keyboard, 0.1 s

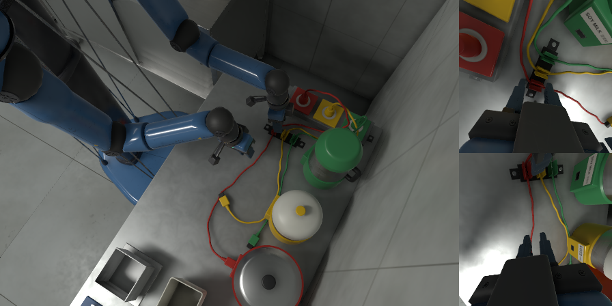R 17 1066 379, 32 94 -5, 83 -31 -47, 20. L 134 1119 498, 13 98 -15, -29 -10 -95, 41. Base. Camera 1174, -3 94 33, 100 4 0

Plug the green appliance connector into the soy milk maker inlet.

L> a3 r2 s2 i1 e3 l1
